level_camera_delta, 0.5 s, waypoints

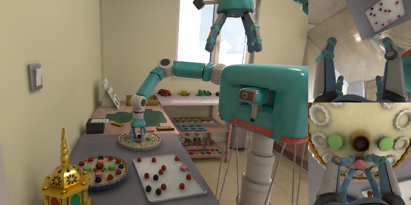R -82 462 1141, -1 100 0, 61 1 -79, 36, tips 0 -24 124, 25 0 123, 0 25 124, -25 0 124. L 190 -24 544, 0 100 0, -48 0 88, 126, tips 0 73 123, 73 0 123, 0 -73 123, -73 0 123. Base. Camera 1272, 1 21 98, 100 -2 0

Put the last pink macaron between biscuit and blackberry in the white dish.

R546468450500494500511t500494499i506500500m500505499r494500499 L500500500
